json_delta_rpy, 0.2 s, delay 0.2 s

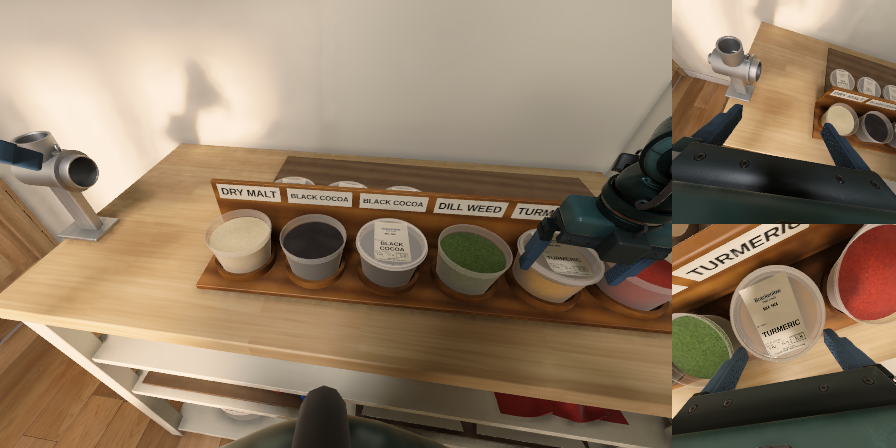R 382 -358 913, 13 -5 -99, -30 -95 1, 105. L 418 381 1090, 70 -10 -71, -14 -99 0, 110. Base. Head -2 41. Camera 113 -3 1246, 75 -3 -66, -4 -100 0

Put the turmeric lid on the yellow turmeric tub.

{"right": {"grip": 0.87}}
